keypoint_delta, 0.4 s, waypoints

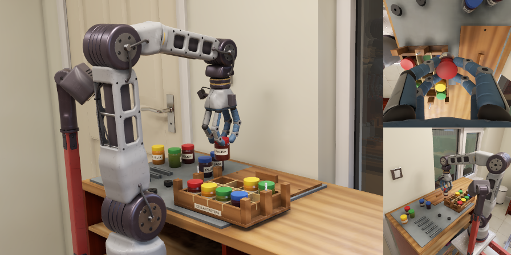R 69 432 1746, 0 100 1, 73 -1 69, 23, tips 20 -19 146, 18 19 146, -18 17 145, -18 -19 146. Base. Camera 601, -1 22 98, 100 5 0

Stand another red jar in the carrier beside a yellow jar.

R529509430512499509490500489t499511496i501481493m501484494r501518493 B500500500
